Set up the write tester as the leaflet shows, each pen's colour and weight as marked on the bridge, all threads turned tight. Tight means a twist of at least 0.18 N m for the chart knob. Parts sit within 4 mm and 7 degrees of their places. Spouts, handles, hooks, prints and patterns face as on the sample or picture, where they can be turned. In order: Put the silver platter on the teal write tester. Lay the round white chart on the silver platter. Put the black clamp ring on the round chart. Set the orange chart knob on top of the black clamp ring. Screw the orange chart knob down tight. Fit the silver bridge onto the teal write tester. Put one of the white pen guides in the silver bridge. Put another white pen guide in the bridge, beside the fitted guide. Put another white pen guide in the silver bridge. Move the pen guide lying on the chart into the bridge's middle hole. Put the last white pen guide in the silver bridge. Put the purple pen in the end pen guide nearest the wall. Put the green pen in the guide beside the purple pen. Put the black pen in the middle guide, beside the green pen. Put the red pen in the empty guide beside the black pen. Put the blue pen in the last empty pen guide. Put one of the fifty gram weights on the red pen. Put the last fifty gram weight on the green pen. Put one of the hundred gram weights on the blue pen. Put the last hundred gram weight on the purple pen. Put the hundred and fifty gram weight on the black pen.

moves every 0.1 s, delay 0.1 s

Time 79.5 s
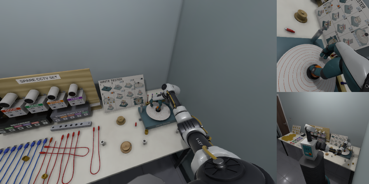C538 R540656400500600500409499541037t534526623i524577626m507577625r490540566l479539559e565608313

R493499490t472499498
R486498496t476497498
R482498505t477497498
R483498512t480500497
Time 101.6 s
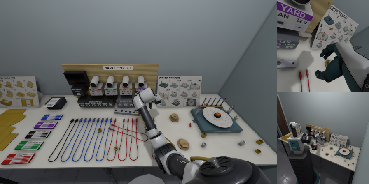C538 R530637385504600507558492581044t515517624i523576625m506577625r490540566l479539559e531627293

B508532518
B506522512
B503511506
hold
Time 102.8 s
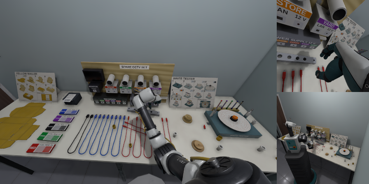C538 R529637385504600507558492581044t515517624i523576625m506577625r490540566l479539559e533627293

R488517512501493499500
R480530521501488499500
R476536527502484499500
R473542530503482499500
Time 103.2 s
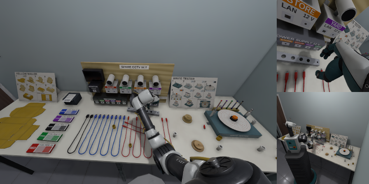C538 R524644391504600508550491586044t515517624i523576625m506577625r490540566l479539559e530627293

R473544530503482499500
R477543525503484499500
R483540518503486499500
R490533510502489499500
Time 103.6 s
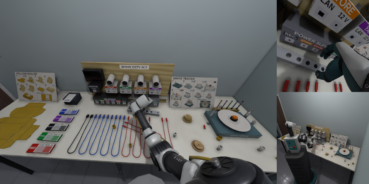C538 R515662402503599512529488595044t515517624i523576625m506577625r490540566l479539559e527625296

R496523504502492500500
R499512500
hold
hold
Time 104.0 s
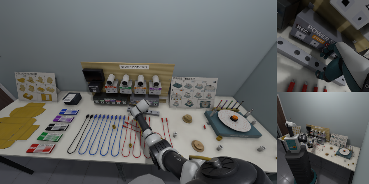C538 R513670404503599514520486597044t515517624i523576625m506577625r490540566l479539559e527625296

hold
R499507501
R498516502
R499521502
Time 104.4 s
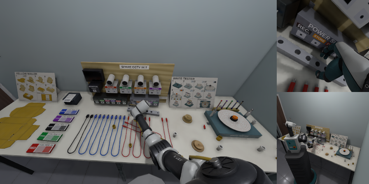C538 R513673405503599514520486597044t515517624i523576625m506577625r490540566l479539559e527624297

R499517502
R500509501
hold
R500499500
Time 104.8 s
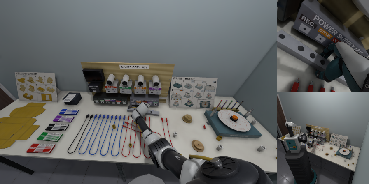C538 R513678406503599514520486597044t515517624i523576625m506576625r490540566l479539559e526624298

Rt500505500i500496500m500496500
hold
Rm500496500
Rt500504500i500496500m500496500
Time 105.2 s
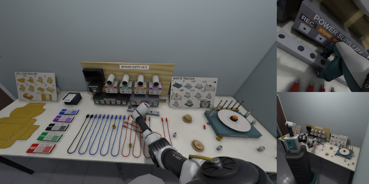C538 R513679406503599514520486597036t515521624i523573625m506572625r490540566l479539559e526623298

Rm500496500
Rt500498500i500497500m500499500
Rt500504499i500499500m500498499
Rt501514497i499495499m500494498r500500498l500500498
Rt502524494i499490498m499489496r500500497
Rt502525493i499489497m499488496l501500497
Ri499488497m499487496r500500497
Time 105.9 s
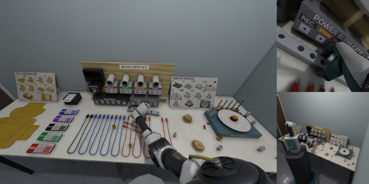C538 R513679405503599514520486597031t515524624i523570625m506570625r490540564l479540558e526623298

Ri499487497r500500497l501500498
Rm500487496l500500498
Rr500500497l500500498
hold
Rt502524493r500501497l500501498
R500492498
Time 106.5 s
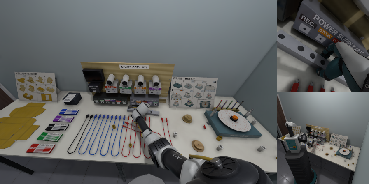C538 R513679405503599514520486597031t515524624i524570625m506570625r490540559l479540554e526623298

R500482498500502500500
R508472494500507500500r499501499l500501498
R519465488501513500500
R532469478500518499500
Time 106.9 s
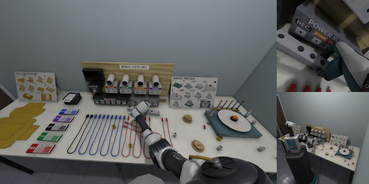C538 R516671403503599513528486595031t515524624i524569625m506570625r490541557l478541551e528625295

R540477473500521499500i498489497r500501499
R544486471500521500500
R545491471500521500500
R546492471500521500500
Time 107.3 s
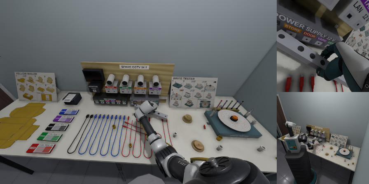C538 R532666393507599512552486584031t515524624i523569625m506569625r490542556l478541551e537629289

R544492472500520499500
R545492471500520499500
R544492471500520499500
R545492471500521500500
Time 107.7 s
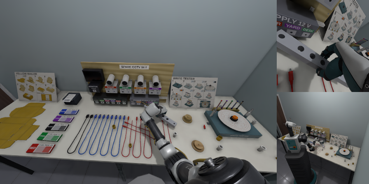C538 R549664382510599510573486567031t515524624i523569625m506569625r490542556l478541551e547631283

R545492471499521500500
R545492471499521500500
R545492471499521499500
R545495471500521499500
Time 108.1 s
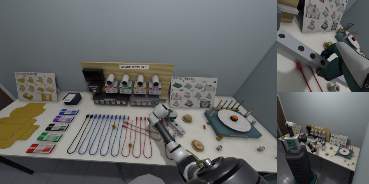C538 R566663372512599506588487545031t515524624i523569625m506569625r490542556l478541551e560630280

R544499472500520499500
R539508475500519500500
R530518481499518500500
R518523488499515500500
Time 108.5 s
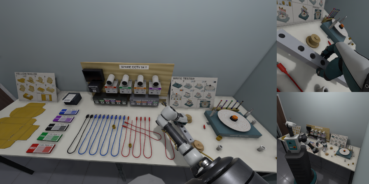C538 R581666362513599503597487521031t515524624i523569625m506569625r490542556l478541551e571627277

R507521494500511499500
R501513498500506499500
hold
hold
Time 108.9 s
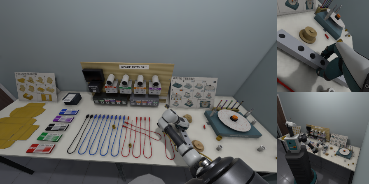C538 R583673361514599501598486511031t515524624i523569625m506569625r490542556l478541551e569628278

R499497499
hold
hold
R499501500499500501500
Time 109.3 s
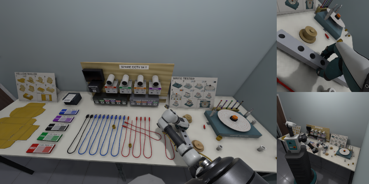C538 R583674361514599501598486511031t515524624i523569625m506569625r490542556l478541551e568628278

R499505500498500502500
R499507500498500502500
R499506500
R498504499499500501500
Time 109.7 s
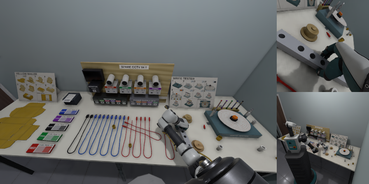C538 R583677361512599499599488512031t515524624i523569625m506569625r490542556l478541551e567628278

R499502499
R499499499
hold
hold
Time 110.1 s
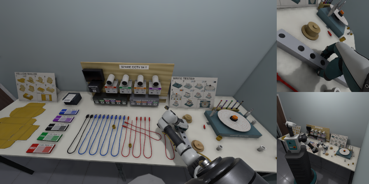C538 R583678361511599499599489512031t515524624i523569625m506569625r490542556l478541551e567628279

R499498499
hold
hold
R499500499t501519495i500492498m500491497r500501499
Rt500507499i500497500m500497499r500501500
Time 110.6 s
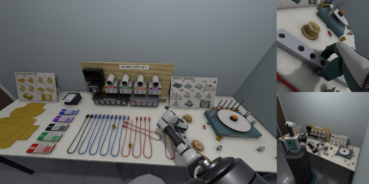C538 R583679361511599499599489512031t515524624i523569625m506569625r490542556l478541551e567628279

Rt500499500i500501500m500501500r500499500
Rt500497500i499503500m500503500r500499500
R500499500t500495500i499505500m500505500
Rt500495500i500506500m500506500r500499504l500500503
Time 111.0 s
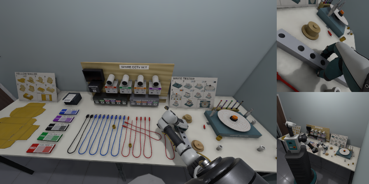C538 R583679361511599499599489512037t515520624i523573625m506573625r490542556l478541551e567628279

Ri501503500m500504500l500499503
Rt500499500m500501500r500499507l501498506
Rl500499504
Rr500500504l500500503
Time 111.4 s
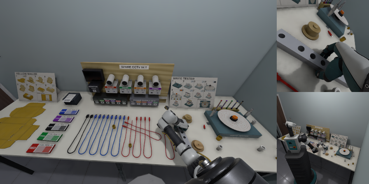C538 R583679361511599499599489512044t515517624i523576625m506576625r490540563l479540556e567628279

Rr500500502l500500502
Rr500500502
R499497499t500499500i500501500m500501500
R499488499l500500501
R499479499499499500500
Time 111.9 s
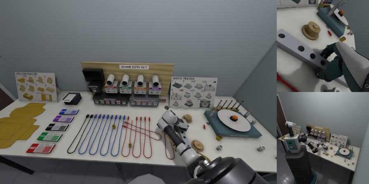C538 R583678361511599499599489512044t515517624i524576625m506576625r490540566l478540558e567628279

R500480501494495502500
R500490501489490504500l501499501
R500496502486487506500
R500498502485486507500
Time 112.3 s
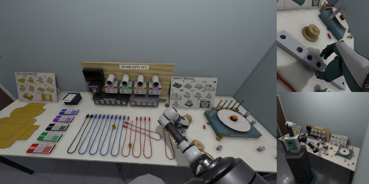C538 R583673361507599488597496523045t515517624i524577625m507577625r490540566l479539560e571626281

R500497502485486507500
R500498502485485507500
R500498501486485507500
R500498501487485507500
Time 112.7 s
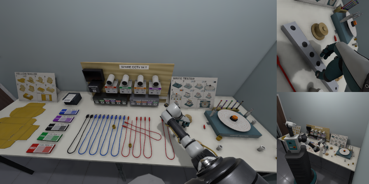C538 R583673361502595470591511541045t515517624i524577625m507577625r490540566l479539560e573623285

R500497501488485507500
R499498501488485508500
R499498501488484508500
R499498502489484508500
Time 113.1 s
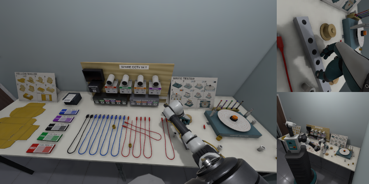C538 R583672361500589455579527555046t515517624i523578625m507577625r490540566l479539560e575620289

R498499501489483509500
R498499501490484509500
R498499501490484509500i501498500
R498499501491483509500
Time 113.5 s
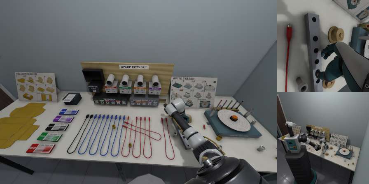C538 R583672361502582443562544565046t515517624i523578625m507577625r490540566l479539560e575618292

R498499500491483509500i501497500
R498498500492483510500
R498498499492483510500
R498498499493482510500i501497500
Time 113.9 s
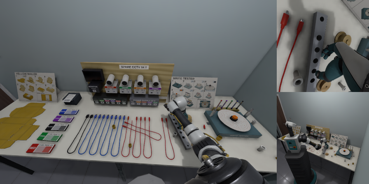C538 R583672361505576435540558571045t515517624i524577625m507577625r490540566l479539560e576616295

R498498499493482510500
R498498499494482510500
R499498499494482511500
R499497499495482511500
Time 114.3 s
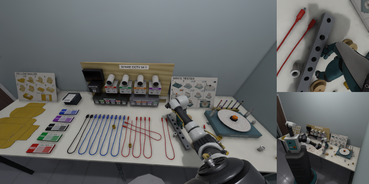C538 R583672361512571431514568572045t515517624i524576625m507577625r490540566l479539560e576614297

R499497499496482511500
R498497499497482511500
R498497499497482511500i500499500
R498497498498482511500
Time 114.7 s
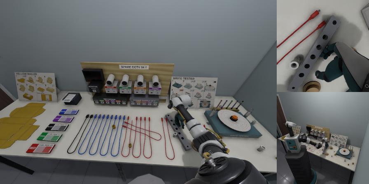C538 R583671361518570431487572569045t515517624i524575625m507577625r490540566l479539560e577612299

R499497498499482511500
R499497498499482512500
R499497498500483512500i500501500
R499497498500483512500i500502500
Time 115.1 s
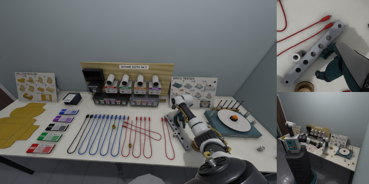C538 R583671361523572435461568562044t515517624i524574625m507577625r490540566l479539560e579610300

R499496498501482512500
R499496497502482512500i501502501
R499496497503482512500
R499496497504483511500i501502500
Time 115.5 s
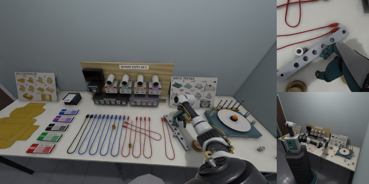C538 R583670361526577442437559551045t515517624i524576626m507577625r490540566l479539560e582607300

R499496498504483511500i500502500
R500496498505483512500i500500499
R501496497505483512500
R501496497506484512500
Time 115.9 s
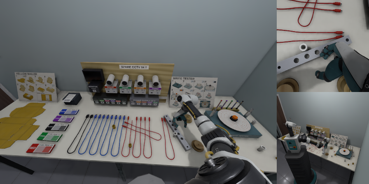C538 R583670361526585453419545537045t515517624i524577625m507577625r490540566l479539560e585605299

R500496497507484512500
R500496497508484512500
R500497497508484511500
R500497497509485511500
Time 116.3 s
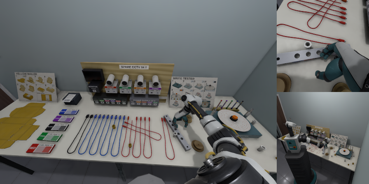C538 R583669361521592467407529522045t515517624i524577625m507577625r490540566l479539560e590602297

R500497497510485511500
R501497497510485511500
R501498497511485511500
R501499496511486511500
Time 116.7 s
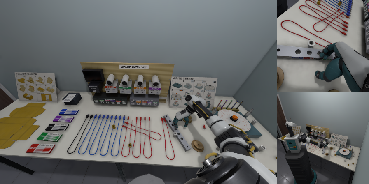C538 R583669361512598483401513505045t515517624i524577625m507577625r490540566l479539560e595599295

R501498497511487510500
R500499497510489509500
R500499498508492506500
R499501498506495504500
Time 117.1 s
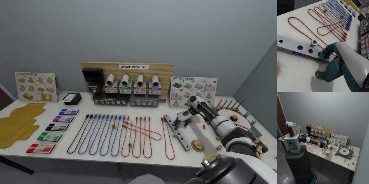C538 R583670361502600498400501491045t515517624i524577625m507577625r490540566l479539560e598596293

R499500498503497502500
hold
R499498499
hold
hold
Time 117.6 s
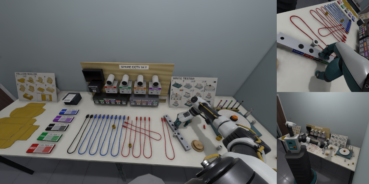C538 R583670361500600500401500489045t515517624i524577625m507577625r490540566l479539560e598595293

R492496497500496500500
R485493494500492500500
R476491491500488500500
R475492490500487499500
R480499492500489500500
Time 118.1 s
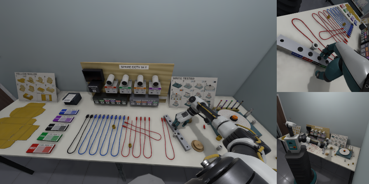C538 R577668359500600500402500478045t515517624i524577625m507577625r490540566l479539560e598596292

R489505495500493500500
R495506498
R499502500500499500500
hold
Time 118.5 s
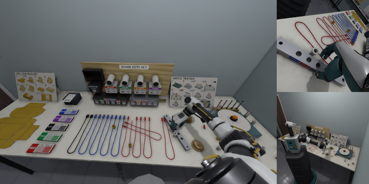C538 R574670358500600500405500470045t515517624i524577625m507577625r490540566l479539560e596599292

hold
hold
R498507498
R497516498
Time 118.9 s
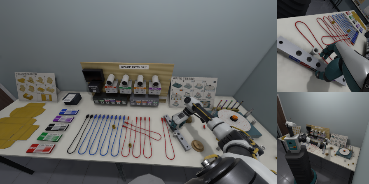C538 R574671358500600500405500469045t515517624i524577625m507577625r490540566l479539560e595600292

R497521498
R498518499
R499510499
hold
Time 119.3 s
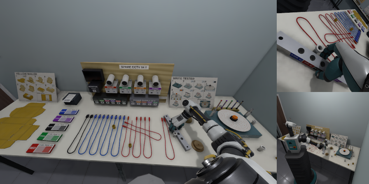C538 R573678357500600500405500469045t515517624i524577625m507577625r490540566l479539560e591605293

hold
Rt500505500i500496500m500495500
hold
Rt500505500i500495500m500495500
Rt500504500i500496500m500495500
